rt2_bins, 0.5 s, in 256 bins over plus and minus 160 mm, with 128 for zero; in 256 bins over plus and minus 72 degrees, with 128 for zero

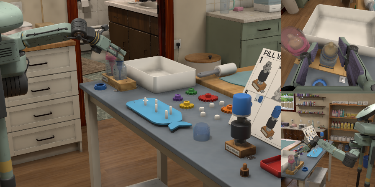R 815 92 155, 81 -2 -58, -3 -100 0, 47. Base. Camera -526 -1540 642, 64 71 -31, 73 -68 -3

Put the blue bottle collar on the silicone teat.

0 122 128 142 127 129 129 153 128 128 128
